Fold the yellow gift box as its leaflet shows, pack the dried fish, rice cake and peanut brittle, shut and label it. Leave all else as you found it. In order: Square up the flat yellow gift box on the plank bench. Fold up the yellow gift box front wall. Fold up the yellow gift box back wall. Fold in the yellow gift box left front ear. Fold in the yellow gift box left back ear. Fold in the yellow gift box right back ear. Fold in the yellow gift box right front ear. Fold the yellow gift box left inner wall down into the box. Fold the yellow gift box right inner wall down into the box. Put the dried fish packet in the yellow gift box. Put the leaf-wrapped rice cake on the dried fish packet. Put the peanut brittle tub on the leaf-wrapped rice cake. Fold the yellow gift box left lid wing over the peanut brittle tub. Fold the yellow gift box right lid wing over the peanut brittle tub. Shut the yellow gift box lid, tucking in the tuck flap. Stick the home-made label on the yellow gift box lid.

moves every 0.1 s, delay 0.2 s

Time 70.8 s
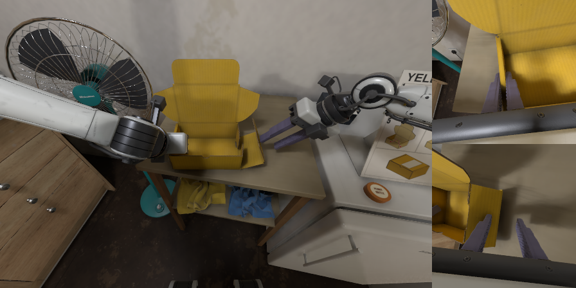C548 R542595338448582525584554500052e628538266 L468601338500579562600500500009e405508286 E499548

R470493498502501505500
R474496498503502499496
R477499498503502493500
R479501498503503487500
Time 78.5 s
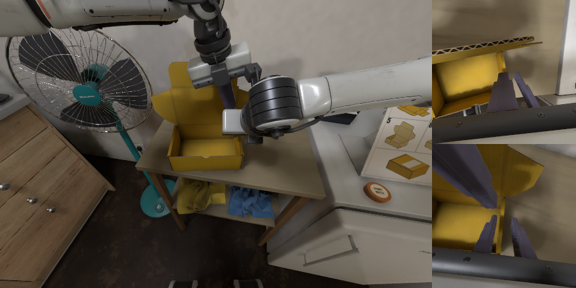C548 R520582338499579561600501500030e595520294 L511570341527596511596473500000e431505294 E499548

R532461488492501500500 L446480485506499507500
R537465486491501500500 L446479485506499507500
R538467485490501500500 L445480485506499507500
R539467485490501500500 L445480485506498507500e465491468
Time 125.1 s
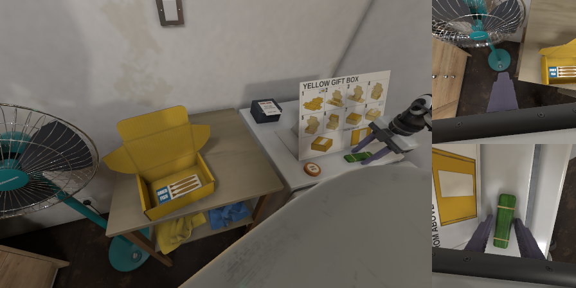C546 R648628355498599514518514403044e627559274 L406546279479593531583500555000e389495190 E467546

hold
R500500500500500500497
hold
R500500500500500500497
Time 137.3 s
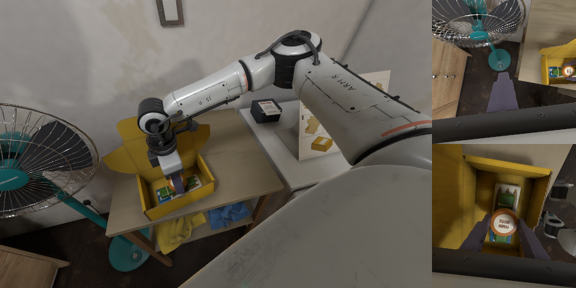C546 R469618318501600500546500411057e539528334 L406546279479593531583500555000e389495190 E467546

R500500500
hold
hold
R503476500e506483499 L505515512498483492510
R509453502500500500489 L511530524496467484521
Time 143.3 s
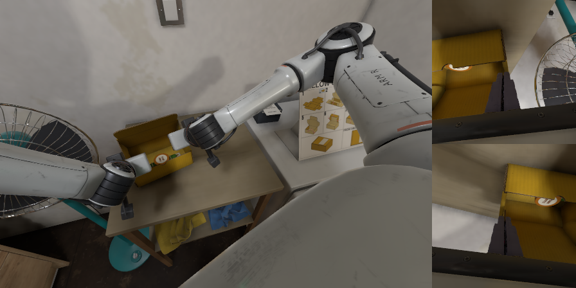C546 R470601357461566564415500447002e561525335 L428606331461564567414500450002e428500255 E467546

R500500500500500500523
hold
R506490494500499499500
R517472486500497498500
R520457486500490493528 L497502499499498501500
R518459495499480485500
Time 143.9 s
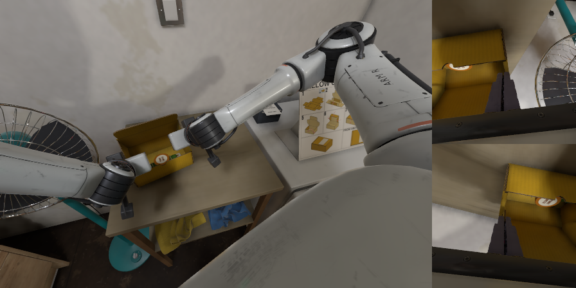C546 R471600356461566564415502447002e562525335 L429606331462564567413501450002e428500255 E467546

R512463503498473480505e536467481
R509466507498470479500e525468481
R508468508499470480504e514476485
R506470508499470479500
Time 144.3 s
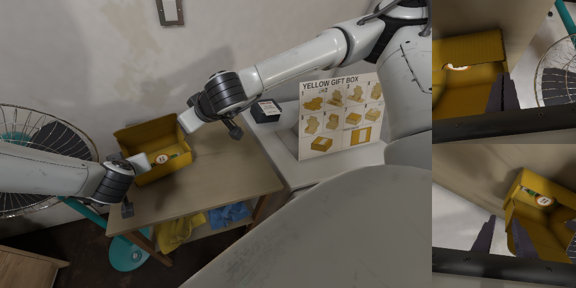C546 R478583353459574553434516427035e577513329 L428606331460564566414500449002e428500255 E467546

R502472507499469478503
R491477506499468478500
R479483504499467478500
R468489503500467477500
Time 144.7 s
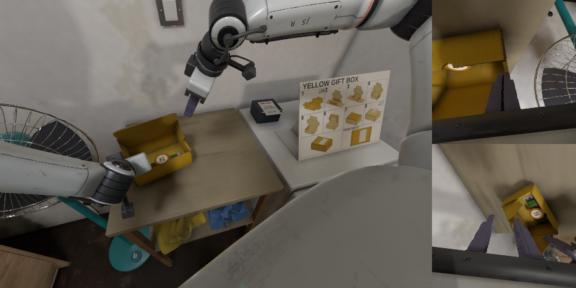C546 R481569357465587535479529407042e579504325 L428606331460564566414499449002e428500255 E467546

R460492501500469478503
R453497495500476483500
R450502489500484489500
R449506484501492495500e442503487
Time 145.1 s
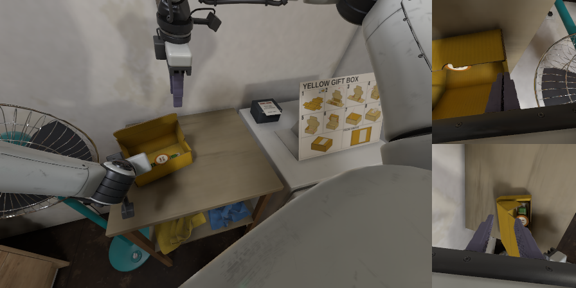C546 R468563358483596520534525410045e553499327 L428606331460564566414499449002e428500255 E467546

R454508483
R473505490
hold
R500500501500500501500
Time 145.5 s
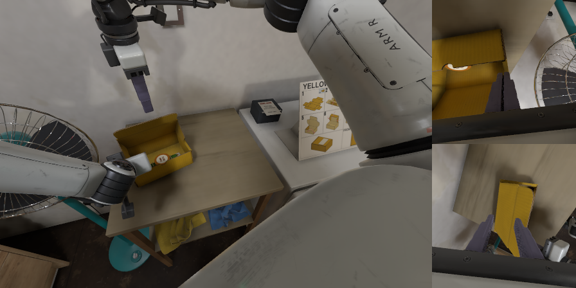C546 R447565351490598518550520416045e527501322 L428606331460564566414499449002e429500256 E467546

hold
R501503499
R505516493
R508526487500499500500
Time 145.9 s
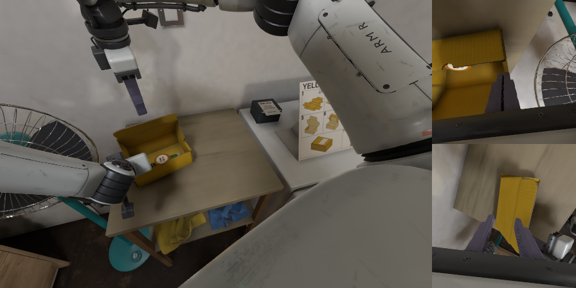C546 R445566350490598518550521416045e525502321 L428606331460564566414499449002e428500256 E467546

R509525485
R508519487
R506520490
R504522493
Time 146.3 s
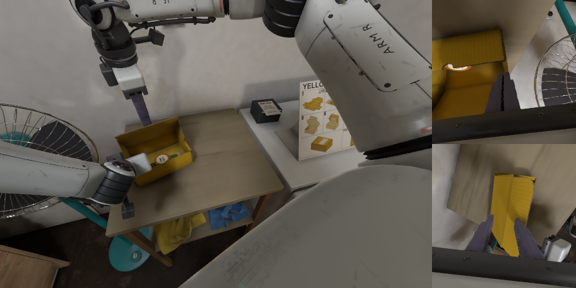C546 R447574346489598518551521417044e529502324 L428607331460564566414499449002e428501256 E467546

R502523497
R499523501500500500500
R497521505502500501500
R495518508504500502493
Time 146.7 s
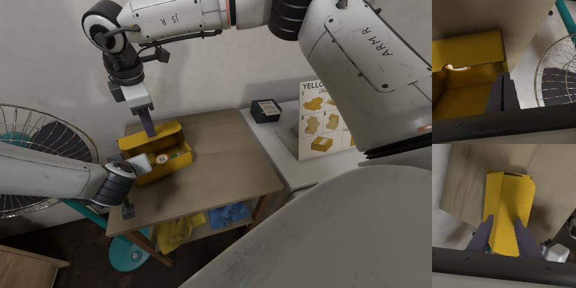C546 R449582343489598518551521416045e531504325 L428607331460563566414499449002e428501256 E467546

R494515510505500503500e498502500
R494512511505500503484e498500499
R495508510506500503500
R496507508506500503485
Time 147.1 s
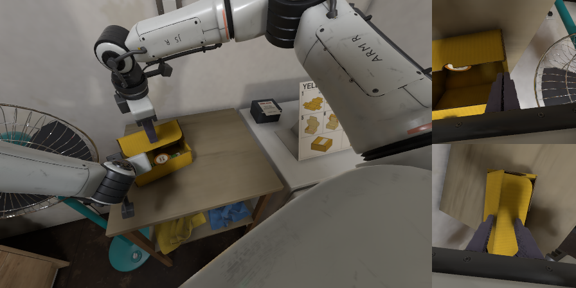C546 R448589345487597522550526418045e530507326 L428606331460564566414499449002e428500256 E467546

R496507508506500504500
R497507506505500503492
R497504506506501503500
R499504504503501501512
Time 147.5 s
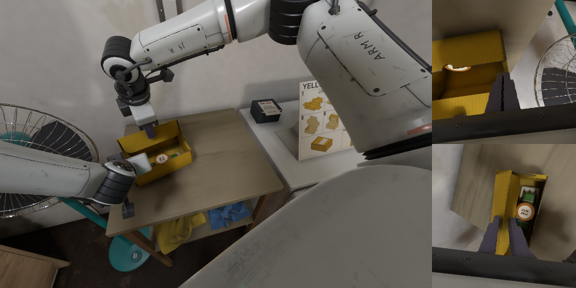C546 R446590349481593531549537421020e530505326 L428607331460564566414499449002e428501256 E467546

R501503501494500496500
R503503498485500491524
R504502495479500488500
R503499494480500488500
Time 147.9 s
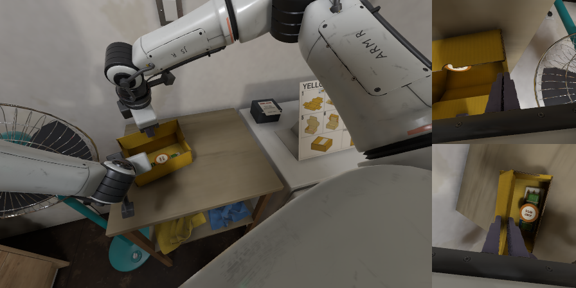C546 R445590350481592533548538421015e530505326 L428606331460564566414499449002e428500256 E467546

R501498496488500493500
hold
R500500499500500500497
R500500500500500500509
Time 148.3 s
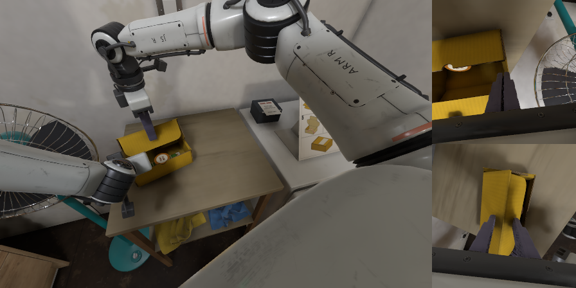C546 R447590347496600508552509415038e522513325 L428606331460564566414499449002e429500255 E467546

hold
R499500500500500500490
R500501500
hold
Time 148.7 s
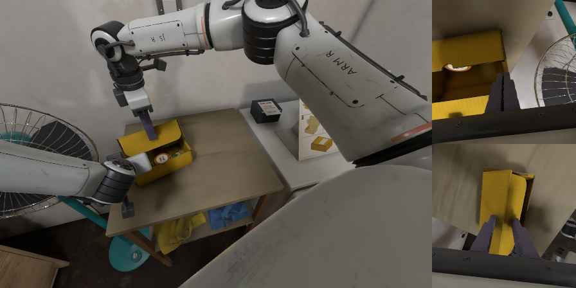C546 R447590347496600507552508415035e522513325 L428606331460564566414499449002e429500256 E467546

hold
hold
R501501499500500500509
hold
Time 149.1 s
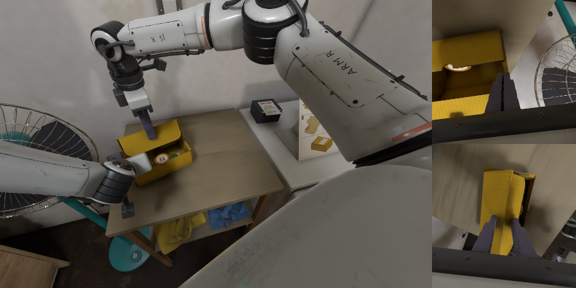C546 R447589348495600508552509415028e522513325 L428606331461564566414499449002e428500256 E467546

hold
hold
hold
hold
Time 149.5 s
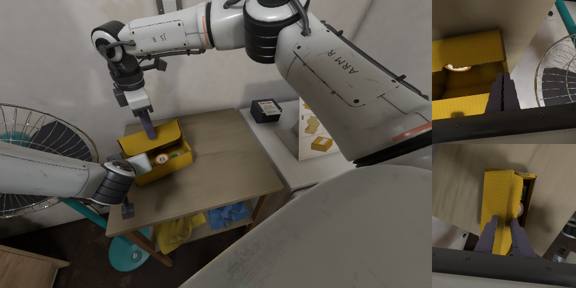C546 R447589347495600508552510415028e523512325 L428606331461564566414499449002e428500256 E467546

R499501501
L499501500500500500511
hold
hold
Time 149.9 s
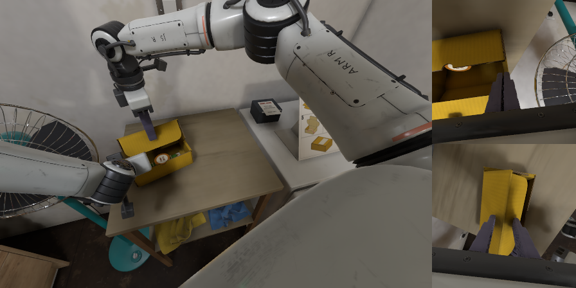C546 R447590347495600508552509415038e522512325 L428606331461564566414499449002e428500255 E467546

hold
hold
L506492487e489496493
R500501500 L512480467e475492483
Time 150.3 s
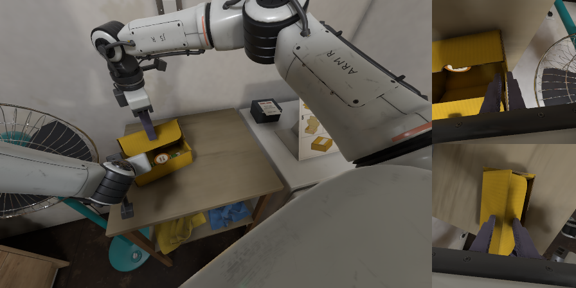C546 R447590347495600508552509415038e522512325 L428607331461564566414499449013e428500255 E467546

R501503498 L498481458e454499474
R502506496502501500500 L473491460e436514465
R504511494507501503500 L460495470e433521457
R505514493512500507500 L459491481499500499517e444519452
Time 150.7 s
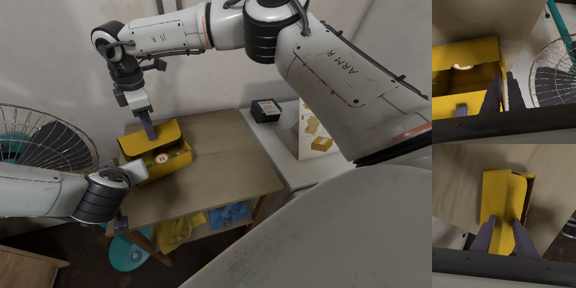C546 R447590347495600508552509415038e522512325 L429600320461564566414499449013e417499249 E467546

R506516491514500509500 L461486490497499498500e454515449
R506517491515500509500 L461484495494499497537e464513450
R505516492514500508500 L461485498491500495500e473512455
R505515494513500508500 L462485500490500494500e480512462
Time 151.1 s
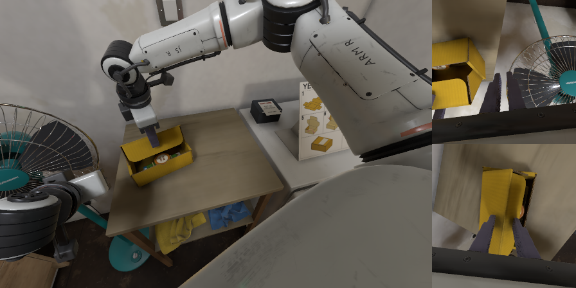C546 R448595344486596524550527418038e530507326 L413596310462566565414500449013e392507228 E467546

R504514495511500507500e501504502 L474489501493500496500e489509477
R503513496509500506518e499510504 L490495500e496504492
R502508497502501502500 L499499501499500500500
R502503497493501496525
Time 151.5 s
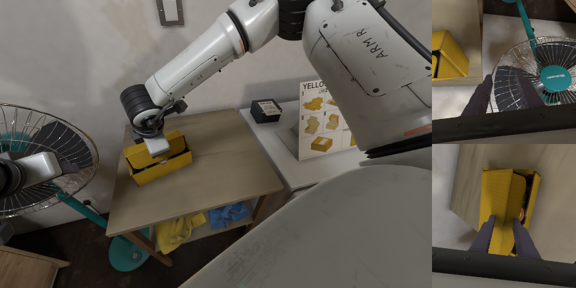C546 R451601341475587543545550426038e532505326 L398590310467576556414500449050e384511213 E467546

R503502495489500493500
R504503493489500494500 L500500500
R503502494493500496500
hold
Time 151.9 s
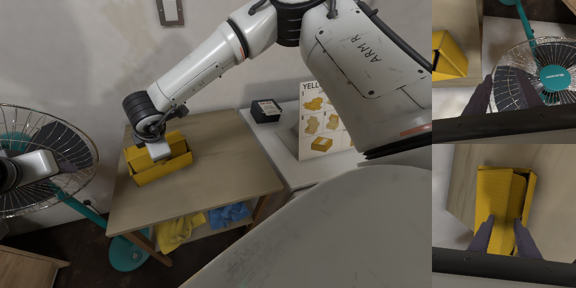C546 R452603339477589539546545424053e532506326 L397590309467577555414500449050e383512212 E467546

hold
hold
hold
hold
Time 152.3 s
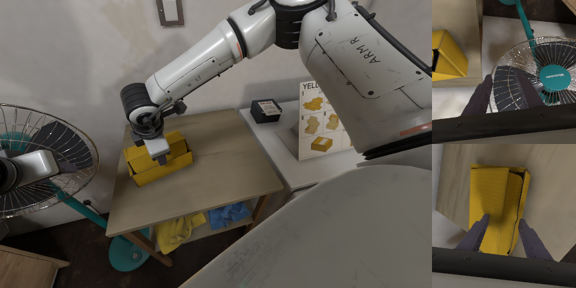C546 R452604338480592533548539421063e532507327 L397590309467577555414500449050e383512212 E467546

R502505498494500497500
R503509496489500493500
R503513495485500491500
R503515496483500490500
R502514497483500490500
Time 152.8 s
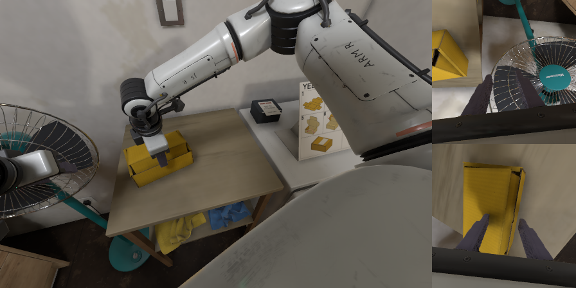C546 R453606337486596524550527418063e531509328 L397590309467577555414500449050e383512212 E467546

R501513498485500491500
R500510499491500495500
R500507499
hold
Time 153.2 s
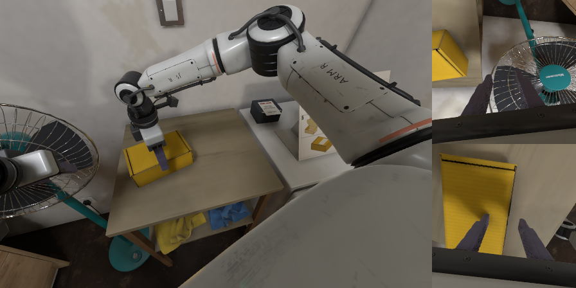C546 R454611335500600501552501414063e526519329 L397590309467577555414500449050e383511212 E467546

hold
R500503500
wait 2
R505482505
R512464512500501499500
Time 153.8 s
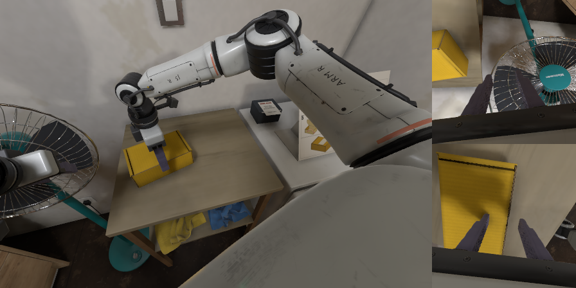C546 R454612336500600501551501414063e525521329 L397590309467577555414500449050e383512212 E467546

R525465528502503500500
R538479543503504500497e533487506
R546488553504505499500
R549491555504505499500
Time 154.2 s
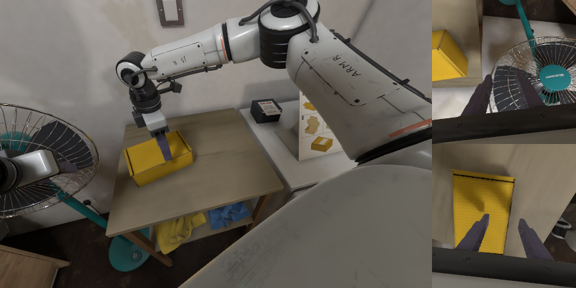C546 R460601342500600502550502413063e532515330 L397590309467577555414500449050e384512212 E467546

R551492553505505499500
R553492551507507499500
R558495546510511499500
R564498539513515499500
